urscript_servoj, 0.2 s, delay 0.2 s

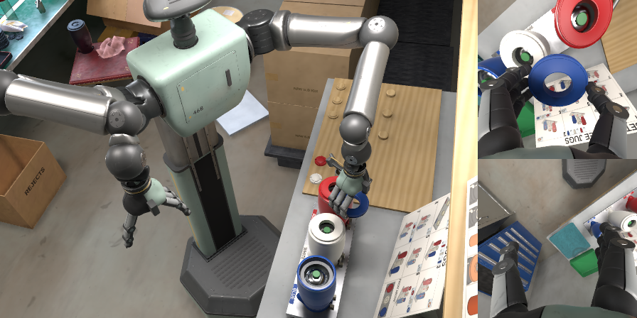R joints -2 135 22 123 -74 47 50, 383 -351 1368, -1 0 -100, 0 100 0, 126, tips 0 -75 145, 23 74 147, 0 74 147, -23 74 147. L joints 102 33 -114 102 -72 6 67, 523 173 1083, 0 1 -100, 1 100 1, 91, tips 0 56 145, 23 -48 147, 0 -53 146, -23 -48 147. Torso joints 916. Base. Camera 1053 -482 2300, -56 32 -76, 62 78 -12
servoj([-0.0276, 2.3649, 0.3923, 2.1551, -1.2999, 0.8185, 0.8759]) # right
rq_move(0) # right
set_thumb([0.000, -0.075, 0.145]) # right
set_index([0.023, 0.074, 0.147]) # right
set_middle([0.000, 0.074, 0.147]) # right
set_ring([-0.023, 0.074, 0.147]) # right
servoj([1.7756, 0.5705, -1.9815, 1.7725, -1.2511, 0.1084, 1.1696]) # left
rq_move(71) # left
set_thumb([0.000, 0.056, 0.145]) # left
set_index([0.023, -0.048, 0.147]) # left
set_middle([0.000, -0.053, 0.146]) # left
set_ring([-0.023, -0.048, 0.147]) # left
set_torso([0.916])
set_base([0.000, 0.000, 0.0000])

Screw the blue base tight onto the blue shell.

servoj([-0.0272, 2.3616, 0.3912, 2.1582, -1.2989, 0.8157, 0.8781]) # right
servoj([1.7211, 0.2469, -1.9716, 1.4952, -1.2186, 0.1703, 1.8453]) # left
rq_move(102) # left
set_thumb([0.000, 0.029, 0.144]) # left
set_index([0.023, -0.036, 0.146]) # left
set_middle([0.000, -0.035, 0.146]) # left
set_ring([-0.023, -0.035, 0.146]) # left
set_torso([0.917])
set_base([0.000, 0.000, -0.0004])
